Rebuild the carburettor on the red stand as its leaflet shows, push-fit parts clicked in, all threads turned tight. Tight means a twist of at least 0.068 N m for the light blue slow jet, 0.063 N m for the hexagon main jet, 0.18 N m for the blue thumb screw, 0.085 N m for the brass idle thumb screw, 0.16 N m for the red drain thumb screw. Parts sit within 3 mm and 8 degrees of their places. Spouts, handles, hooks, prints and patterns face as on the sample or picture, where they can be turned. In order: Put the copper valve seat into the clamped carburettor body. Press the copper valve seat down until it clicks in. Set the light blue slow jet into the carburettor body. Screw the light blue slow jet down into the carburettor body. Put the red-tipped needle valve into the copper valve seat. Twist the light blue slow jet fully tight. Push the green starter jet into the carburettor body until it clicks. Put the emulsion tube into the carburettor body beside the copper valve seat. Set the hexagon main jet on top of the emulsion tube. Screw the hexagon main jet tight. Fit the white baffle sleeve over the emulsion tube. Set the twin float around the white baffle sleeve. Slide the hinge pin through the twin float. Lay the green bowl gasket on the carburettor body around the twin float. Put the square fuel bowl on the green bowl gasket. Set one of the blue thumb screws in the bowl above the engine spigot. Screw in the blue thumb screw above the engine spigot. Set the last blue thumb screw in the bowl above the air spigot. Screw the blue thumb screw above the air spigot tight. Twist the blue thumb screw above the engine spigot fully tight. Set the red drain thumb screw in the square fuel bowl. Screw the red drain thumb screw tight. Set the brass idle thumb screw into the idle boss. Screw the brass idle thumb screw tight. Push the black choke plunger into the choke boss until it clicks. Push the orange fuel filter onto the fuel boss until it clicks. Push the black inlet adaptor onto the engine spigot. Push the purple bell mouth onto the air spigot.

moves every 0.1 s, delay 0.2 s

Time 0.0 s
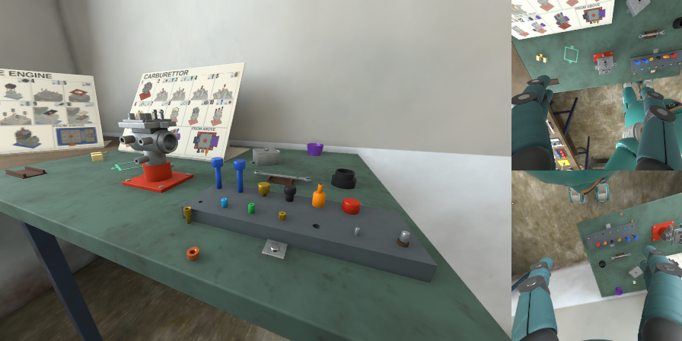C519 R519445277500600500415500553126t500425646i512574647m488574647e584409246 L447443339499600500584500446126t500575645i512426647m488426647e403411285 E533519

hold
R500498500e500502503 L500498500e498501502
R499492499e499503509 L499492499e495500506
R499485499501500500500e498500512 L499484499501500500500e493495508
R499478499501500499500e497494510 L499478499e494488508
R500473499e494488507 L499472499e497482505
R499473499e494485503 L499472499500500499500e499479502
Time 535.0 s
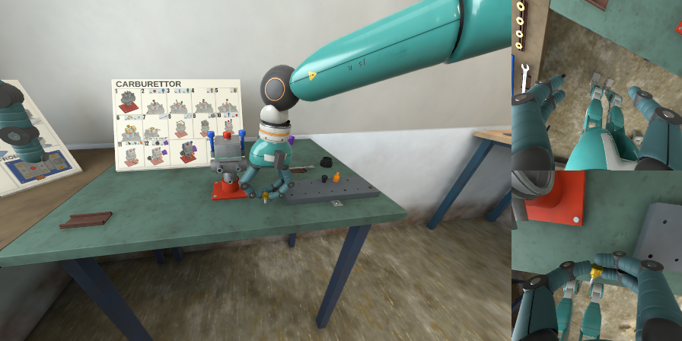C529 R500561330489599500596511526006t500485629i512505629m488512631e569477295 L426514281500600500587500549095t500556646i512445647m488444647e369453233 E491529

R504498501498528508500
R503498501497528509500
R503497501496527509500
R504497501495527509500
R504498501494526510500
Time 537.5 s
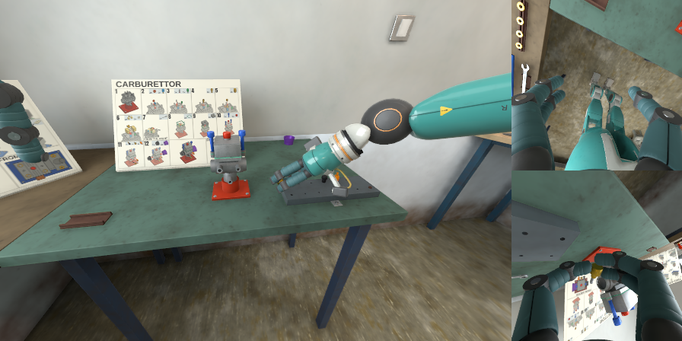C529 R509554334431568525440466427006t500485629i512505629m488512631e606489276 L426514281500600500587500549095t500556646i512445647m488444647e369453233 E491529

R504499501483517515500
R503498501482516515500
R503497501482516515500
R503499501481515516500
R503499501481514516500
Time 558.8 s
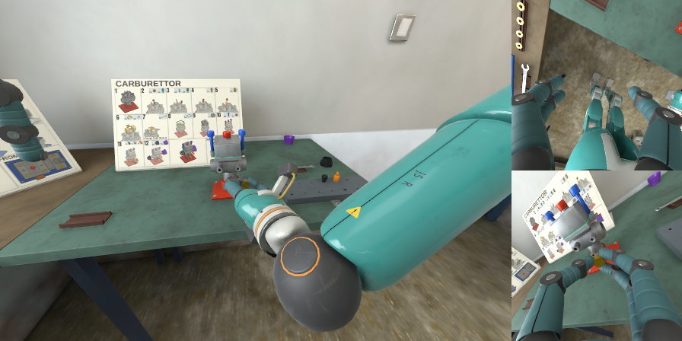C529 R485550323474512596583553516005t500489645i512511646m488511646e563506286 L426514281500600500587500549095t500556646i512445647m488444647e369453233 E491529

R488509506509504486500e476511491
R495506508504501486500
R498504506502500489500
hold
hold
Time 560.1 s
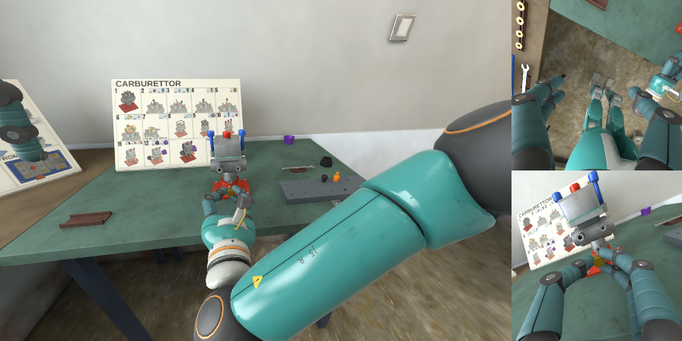C529 R479555326485500599593534514005t500489645i512511646m488511646e549513281 L426514281500600500587500549095t500556646i512445647m488444647e369453233 E491529

R500500505
R500500505
R500500505
R499500504
R499500503
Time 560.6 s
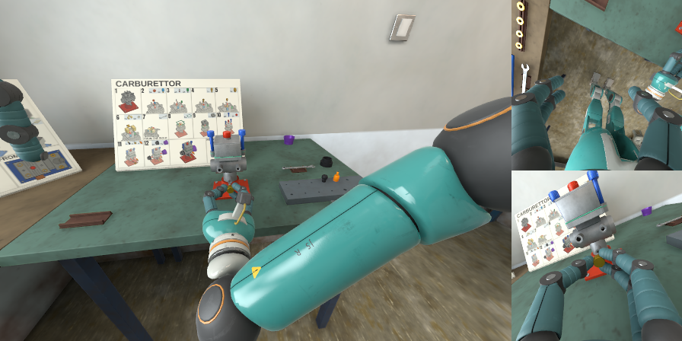C529 R479555329485500599593534514005t500489645i512511646m488511646e549512282 L426514281500600500587500549095t500556646i512445647m488444647e369453233 E491529

R499500502
R500499502
R500499503
R500500503
R499500503
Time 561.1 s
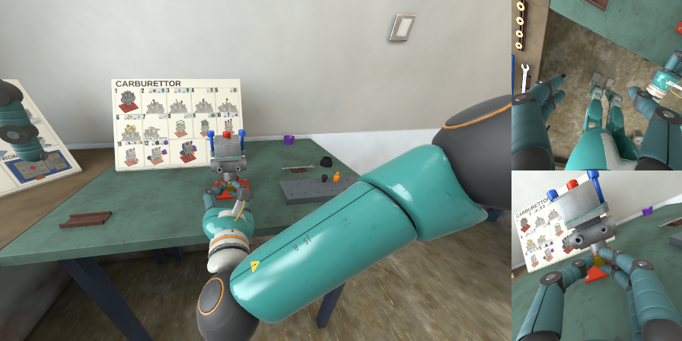C529 R479555330485500599593534514005t500489645i512511646m488511646e549512282 L426514281500600500587500549095t500556646i512445647m488444647e369453233 E491529

R499500503
R500500500
hold
hold
hold
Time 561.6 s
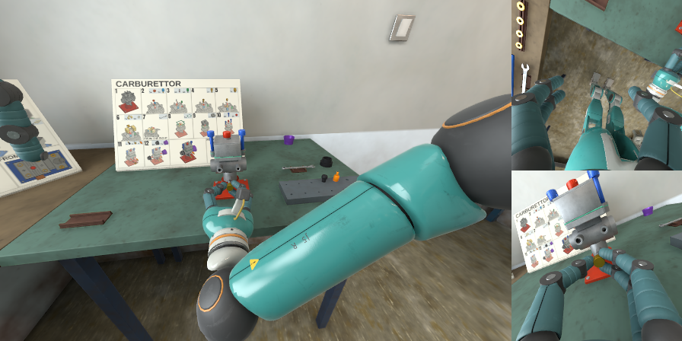C529 R478555331485500599593534514005t500489645i512511646m488511646e549512282 L426514281500600500587500549095t500556646i512445647m488444647e369453233 E491529

Rt500511496i500489496m500489496
hold
hold
R501499501
R501499502
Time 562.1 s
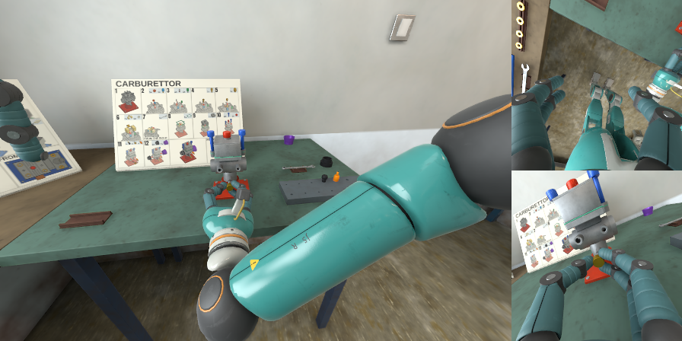C529 R479555330485500599593534514005t500488646i512511646m488510646e549512282 L426514281500600500587500549095t500556646i512445647m488444647e369453233 E491529

hold
hold
R501500502
R501501502
hold
R499501501
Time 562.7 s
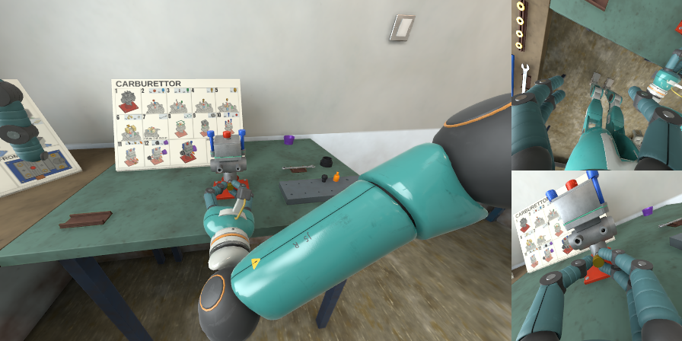C529 R479555331484500599593534515005t500488646i512511646m488510646e549512282 L426514281500600500587500549095t500556646i512445647m488444647e369453233 E491529

hold
hold
R499500500
R498500500
R498499500
hold
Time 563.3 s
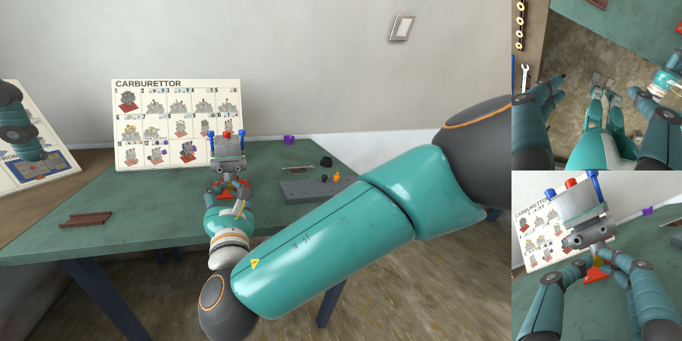C529 R479555331485500599593534514005t500488646i512511646m488510646e549512282 L426514281500600500587500549095t500556646i512445647m488444647e369453233 E491529

R500498500
hold
hold
R501500501
hold
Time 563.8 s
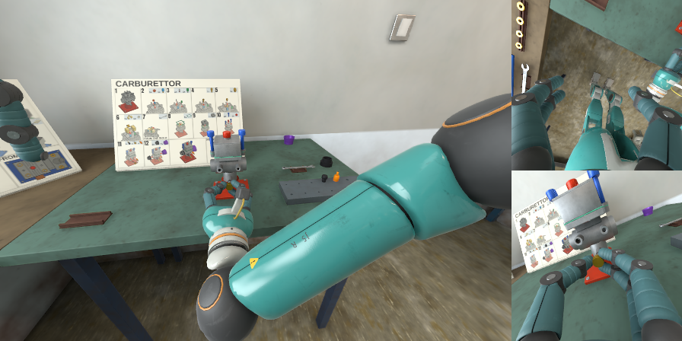C529 R478555331485500599593534514005t500488646i512511646m488510646e549512282 L426514281500600500587500549095t500556646i512445647m488444647e369453233 E491529

Rt500513494i500491496m500491496
hold
R500500500
hold
R500500501
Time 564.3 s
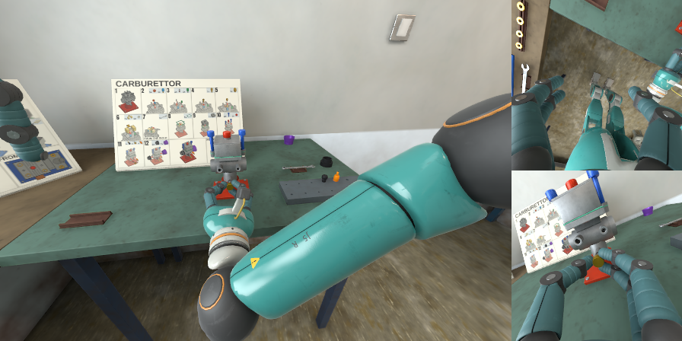C529 R479555331485500599593534514005t500488646i512511646m488510646e549512282 L426514281500600500587500549095t500556646i512445647m488444647e369453233 E491529

R499500502
R499500503
R499500503
R499500502
R499500502
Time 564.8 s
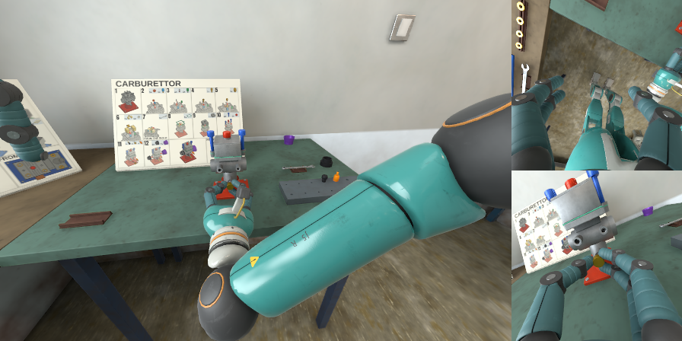C529 R479555332485500599593534514005t500488645i512511646m488510646e549512282 L426514281500600500587500549095t500556646i512445647m488444647e369453233 E491529

R500499502
R500499502
R499500503
R499499503
hold
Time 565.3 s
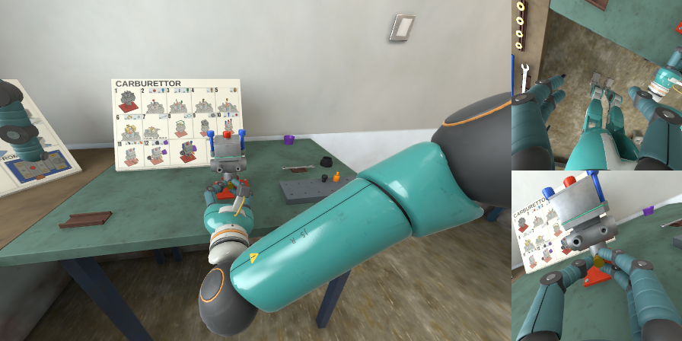C529 R478555333485500599593534514005t500489645i512511646m488510646e549512282 L426514281500600500587500549095t500556646i512445647m488444647e369453233 E491529

R500500500
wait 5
R500499501
hold
R500499502
R499499503
R499499504
R500499500
hold
hold
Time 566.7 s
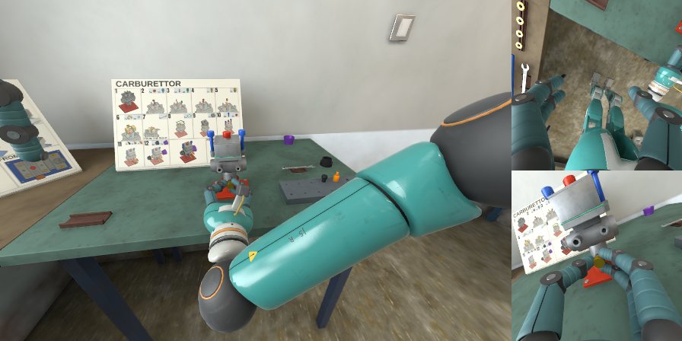C529 R478555333485500599593534514005t500489645i512511646m488511646e548512282 L426514281500600500587500549095t500556646i512445647m488444647e369453233 E491529

hold
hold
hold
R500499501496500522500
R500498501492500541500
R500498501494500531500
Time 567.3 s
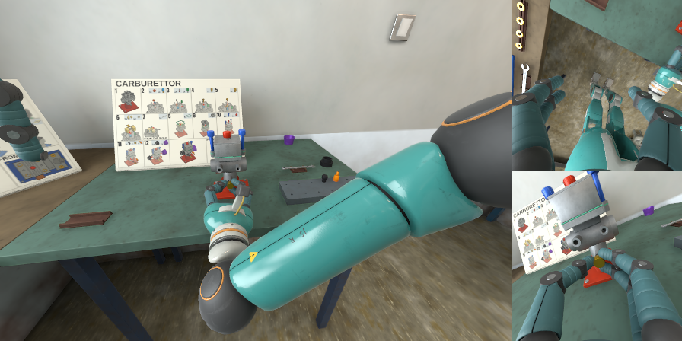C529 R478555333485500599591538514005t500489645i512511646m488511646e548512282 L426514281500600500587500549095t500556646i512445647m488444647e369453233 E491529

R500499501498500513500
hold
R500500501500500500500
R500500501499500503500
R500499501495501521500
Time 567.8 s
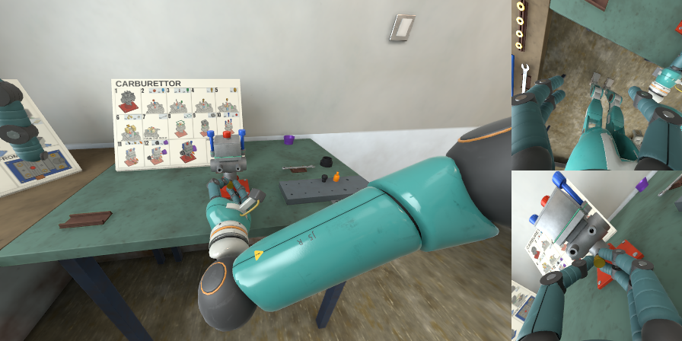C529 R478555333485502599571569509005t500489645i512511646m488511646e552515280 L426514281500600500587500549095t500556646i512445647m488444647e369453233 E491529

R501499501490501541500
R501499501489502551500
R502499501490503553500e511515487
R502500501492503552500t500510495i500490496m500489495
R501501501492503553500
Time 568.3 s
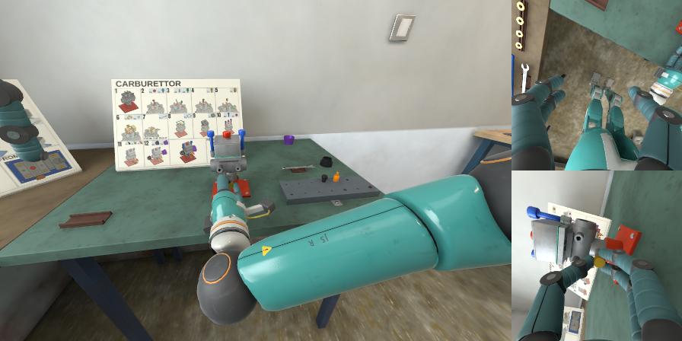C529 R479555333485507599520598496005t500489645i512511646m488511646e556520276 L426514281500600500587500549095t500556646i512445647m488444647e369453233 E491529

R501501501492504553500
R501501501492504552500e505516484
R501502500492504553500
R501502500492504553500
R501502500492504553500e501513482
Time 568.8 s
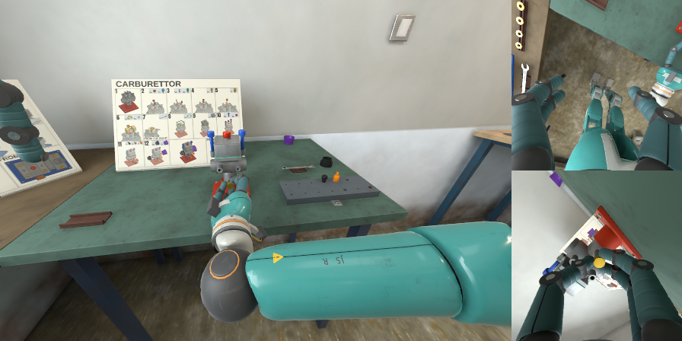C529 R480555334485508599429569484005t500489645i512511646m488510646e560529268 L426514281500600500587500549095t500556646i512445647m488444647e369453233 E491529

R500502500492504553500
R500502500491504552500
R500502500491504552500e498512483
R499502500490505552500
R499502499489506552500
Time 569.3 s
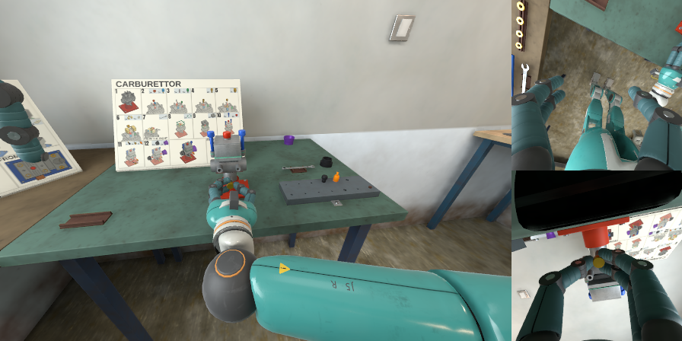C529 R480556334484509598404477487005t500488645i512510646m488510646e561537258 L426514281500600500587500549095t500556646i512445647m488444647e369453233 E491529

R498502499488506552500e493510481
R498502499488507552500t500512495m500491497
R498502499489507552500
R497502499491508552500e490509481
R497502499492508552500
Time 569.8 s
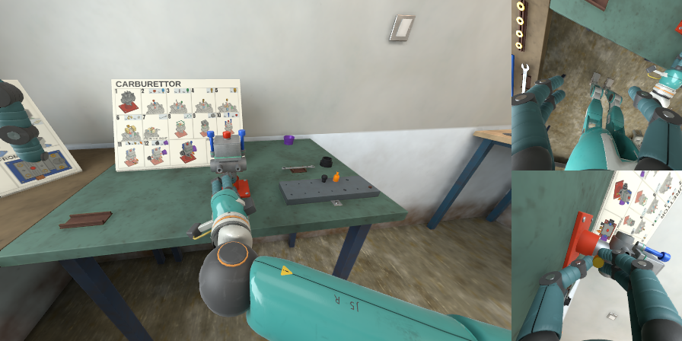C529 R480556334485515598476404511005t500488645i512510646m488510646e556543245 L426514281500600500587500549095t500556646i512445647m488444647e369453233 E491529

R497501499492507549500
R497501499495504531500
hold
hold
hold
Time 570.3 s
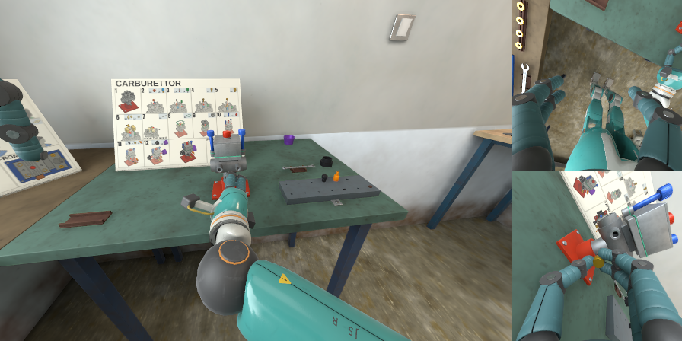C529 R479556334485515598541411520005t500488645i512510646m488511646e552546238 L426513281500600500587500549095t500556646i512445647m488444647e369453233 E491529

hold
R498501498
R498501497
R498502497
hold
hold
R499501496
R499500495
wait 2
R498501495499500500500t500509496i500494498m500492497
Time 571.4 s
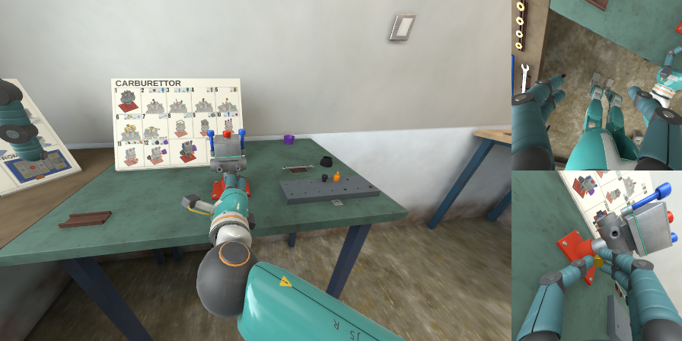C529 R479556333485515598541411520005t500488645i512510646m488511646e552546237 L426514281500600500587500549095t500556646i512445647m488444647e369453233 E491529

R497501495499499496500t500503499i500498499m500497499
R498501496501495475500t500499500i500501500m500501500e507496510
R499500496503491454500t500498500i500502500m500502500e512493520
R499499497504489443500t500496500i500502499m500502499e513491525
R499499498504488440500t500496499i500503499m500503499
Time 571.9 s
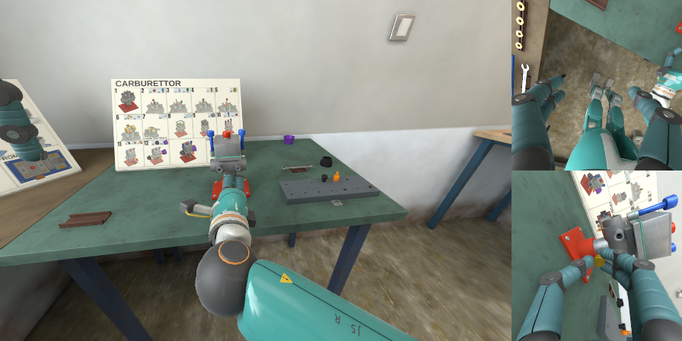C529 R479556333485517597519404520008t500487646i512513646m488513647e553545239 L426513281500600500587500549095t500556646i512445647m488444647e369453233 E491529

R499498499506488441500t500494500i500507500m500506499e510487529
R499498499507487441500t500495500i500506501m500506500
R500499501508488443500i500503501
R500499501508488443500m500501500e506482529
R500499501508488443500
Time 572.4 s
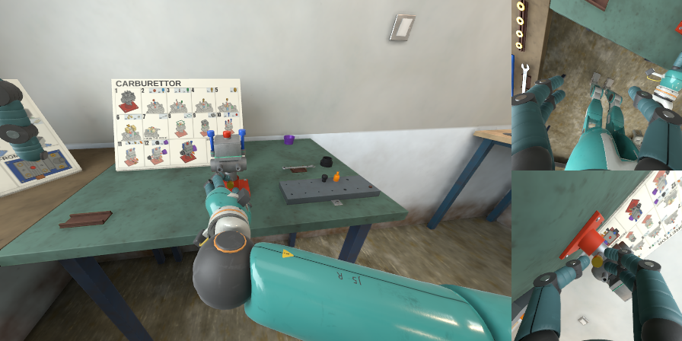C529 R479555333485522596421439502021t500481645i512519646m488519646e559539253 L426513281500600500587500549095t500556646i512445647m488444647e369453233 E491529

R500498501508488444500
R499498500508488444500e501477526
R499499500508488443500
R499499501507488443500
R499501500507488443500e495475524
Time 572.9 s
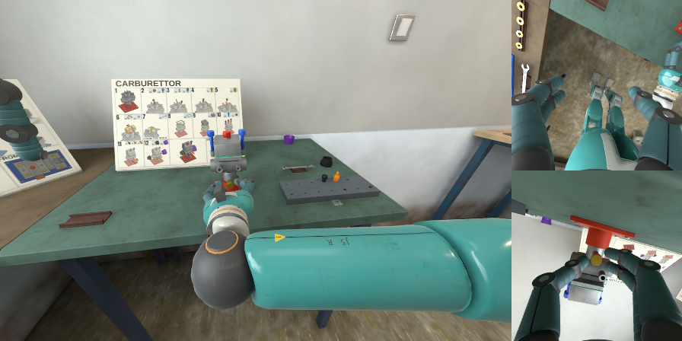C529 R479554333486521597411540478022t500480646i512519647m488520646e561529268 L426513281500600500587500549095t500556646i512445647m488444647e369453233 E491529

R499500500508488444500
R499500500508488443500
R499500500509488443500
R499501500511489444500e484474517
R498502500512490444500
